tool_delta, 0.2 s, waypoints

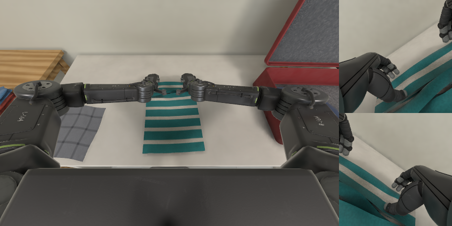R 74 496 469, -18 91 37, -2 -38 93, 35, tips 12 15 105, 17 63 106, 3 63 105, -11 63 102, -23 65 92. L -66 496 465, 17 91 37, 2 37 -93, 36, tips 12 -15 105, 18 -63 105, 3 -63 105, -10 -64 102, -23 -65 92. Base. Head 0 60. Camera 1284, 0 87 50, 100 0 0

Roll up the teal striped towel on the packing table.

R498513507501500500501t499500500i500500500m500500500r500500500l500501499 L499486507499500500501t499500500i500500500m500500500r500500500l500500500 E500500
